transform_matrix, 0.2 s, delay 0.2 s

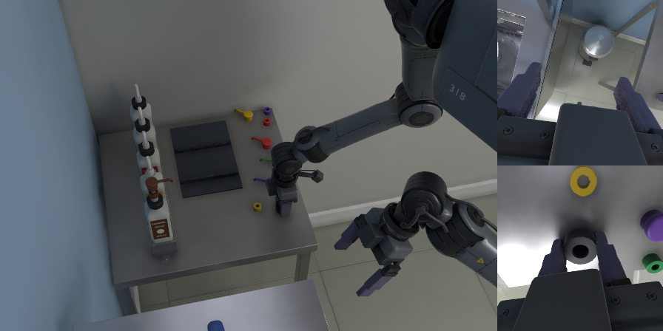R 185 -410 776, 0 0 -100, -39 -92 0, 39. L 350 -3 1184, 47 -15 -87, -30 -96 0, 94. Base. Camera 864 371 2243, -36 -51 -78, -81 58 0
right matrix: 0.923 -0.385 -0.003 0.185 -0.385 -0.923 -0.001 -0.410 -0.002 0.002 -1.000 0.776; gripper: 0.039
left matrix: 0.829 -0.296 0.474 0.350 -0.258 -0.955 -0.146 -0.003 0.496 -0.001 -0.868 1.184; gripper: 0.094
base: 0.000 0.000 0.000

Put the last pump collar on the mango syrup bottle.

right matrix: 0.936 -0.353 -0.001 0.209 -0.353 -0.936 -0.002 -0.424 -0.001 0.003 -1.000 0.818; gripper: 0.000
